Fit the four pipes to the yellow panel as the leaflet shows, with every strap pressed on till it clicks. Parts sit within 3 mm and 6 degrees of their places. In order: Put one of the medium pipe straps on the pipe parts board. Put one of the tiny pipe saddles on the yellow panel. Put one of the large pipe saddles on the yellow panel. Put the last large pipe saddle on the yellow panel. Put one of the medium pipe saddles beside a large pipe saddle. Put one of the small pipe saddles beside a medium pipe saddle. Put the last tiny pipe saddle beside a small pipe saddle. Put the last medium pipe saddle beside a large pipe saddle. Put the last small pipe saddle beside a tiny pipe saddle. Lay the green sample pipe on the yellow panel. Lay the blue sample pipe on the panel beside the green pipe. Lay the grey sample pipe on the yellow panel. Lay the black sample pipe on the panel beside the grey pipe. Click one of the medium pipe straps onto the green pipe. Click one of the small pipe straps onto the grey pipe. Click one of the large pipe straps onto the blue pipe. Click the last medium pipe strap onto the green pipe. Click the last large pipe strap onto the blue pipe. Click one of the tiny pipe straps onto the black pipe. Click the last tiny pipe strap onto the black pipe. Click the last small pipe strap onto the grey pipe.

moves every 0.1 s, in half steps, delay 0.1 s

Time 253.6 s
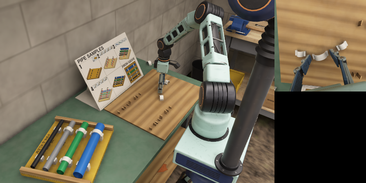C538 R538728559499600500478500402075e573598505

R500500500
R500500500500500500476
hold
hold
hold
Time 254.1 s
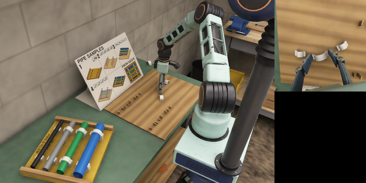C538 R538728559499600500478500402062e573598505

hold
hold
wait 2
R498478498
R497454495500498500500
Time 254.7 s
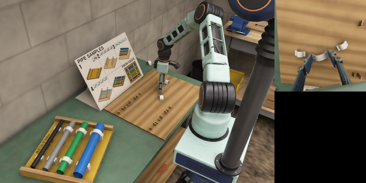C538 R538728559499600500478500402060e573598505

R489432482500494500500
R477426466498490500500
R461438443498482500500
R450458424498476500500
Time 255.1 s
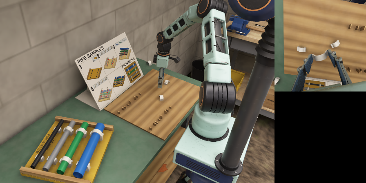C538 R535715555499600501482501402060e573588499

R444476415498472500500e487460467
R442488411498472500500e484468473
R442498411498472500500
R440500411498472502500
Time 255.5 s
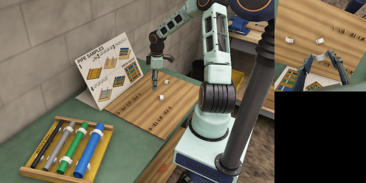C538 R524709537500600500502500400060e570579491

R440500411498472502500
R440500411500472500500
R440500411500472500500
R440500411498470500500
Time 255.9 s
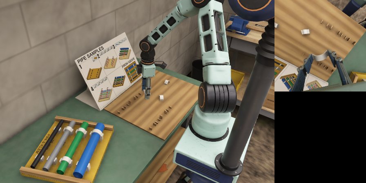C538 R511709517499600500523501403060e562574486

R442500413498472500500
R442500411498472500500e464494486
R442500411500472502500e464496486
R442500411500472502500
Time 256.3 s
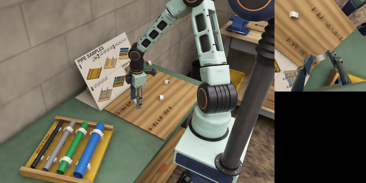C538 R499709497500600500544500410060e553571481

R440500411498472500500
R438500410498472500500
R438500410500470500500
R442500411500470502500
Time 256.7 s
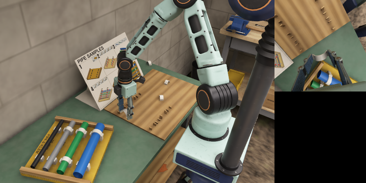C538 R486709477500600500562500422060e543571477

R441500409500472502500
R440500411498472500500e450516485
R442500411498472500500e447522487
R440500411500472502500e447522481
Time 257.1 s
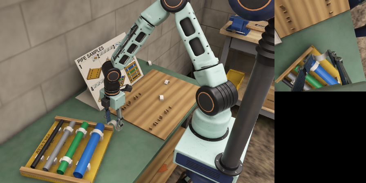C538 R474709458500600500578500437060e531573472

R441500409500472502500
R443500409500472500500
R442502413500470500500
R440506413500470502500
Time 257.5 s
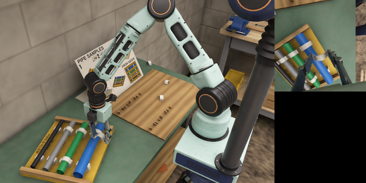C538 R462709438500600500589500455060e519578466

R445510418500474502500
R452516425500478502500
R465526445498482502500
R477530466498488502500
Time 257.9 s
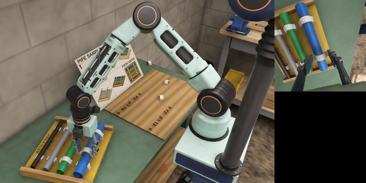C538 R450711419500600500597500474060e506586459

R488520486
hold
hold
hold
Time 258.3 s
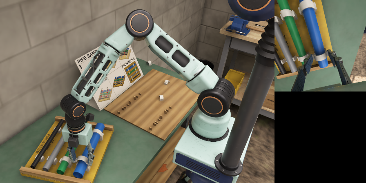C538 R447715415500600499598500479060e502590457

R500506500
R500514500
R500518500502500500500
R500516500e491512503
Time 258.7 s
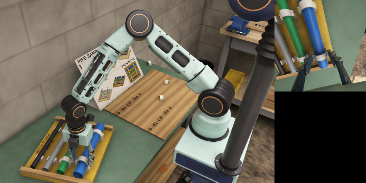C538 R447716415500600499598500479060e501590457

R502516500e493514505
R500516502e494510501
R500510500
hold
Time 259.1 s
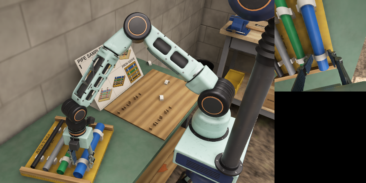C538 R447719415499600500598501479060e500593457

hold
R500504500
R500500500500500498514
R500500500500500498508
R500500500500500500500
